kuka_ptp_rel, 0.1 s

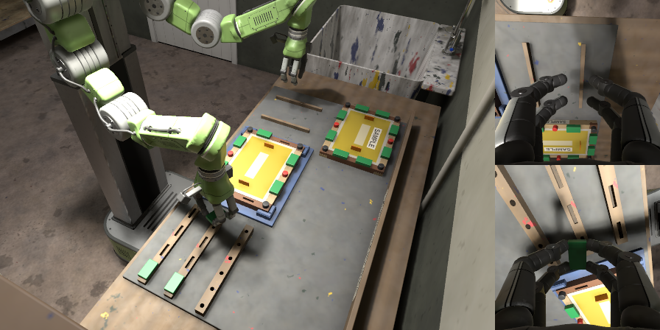R joints 12 -1 40 75 117 151 -54, 498 -285 90, 1 0 -100, -93 36 -1, 20, tips 18 -18 146, 18 18 146, -18 18 146, -18 -18 146. L joints 17 -16 65 67 112 157 5, 460 314 130, 0 1 -100, 0 100 1, 30, tips 18 23 146, 18 -23 146, -18 -23 147, -18 23 147. Torso joints 737. Base. Camera 800 -720 813, -31 62 -72, 89 45 0

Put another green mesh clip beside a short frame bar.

R: PTP_REL {A1 -3.14, A2 0.63, A3 -1.15, A4 0.81, A5 -1.01, A6 1.26, A7 6.43}
R: GRIP(4.9)
L: GRIP(30.1)
